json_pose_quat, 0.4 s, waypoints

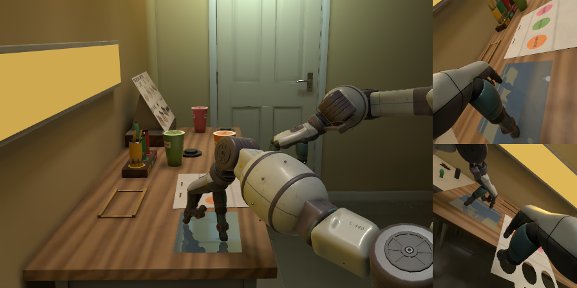R 621 -245 959, 20 0 -98, 98 1 20, 21, tips 21 29 153, 23 86 155, 8 55 93. L 847 -93 870, 8 7 -99, -71 70 -1, 85, tips 22 14 152, 22 -129 153, 9 -55 93. Base. Camera 802 932 1359, 1 -97 -25, -100 -1 -1
{"right": {"position": [0.621, -0.245, 0.959], "rotation": [0.072, 0.701, 0.706, 0.069], "gripper": 0.021, "thumb": [0.021, 0.029, 0.153], "index": [0.023, 0.086, 0.155], "middle": [0.008, 0.055, 0.093]}, "left": {"position": [0.847, -0.093, 0.870], "rotation": [0.050, -0.387, 0.921, 0.017], "gripper": 0.085, "thumb": [0.022, 0.014, 0.152], "index": [0.022, -0.129, 0.153], "middle": [0.009, -0.055, 0.093]}, "base": [0.000, 0.000, 0.000]}

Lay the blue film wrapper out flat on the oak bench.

{"right": {"middle": [0.009, 0.055, 0.093]}, "left": {"position": [0.847, -0.093, 0.863], "rotation": [0.051, -0.387, 0.921, 0.017], "thumb": [0.021, 0.014, 0.152]}}
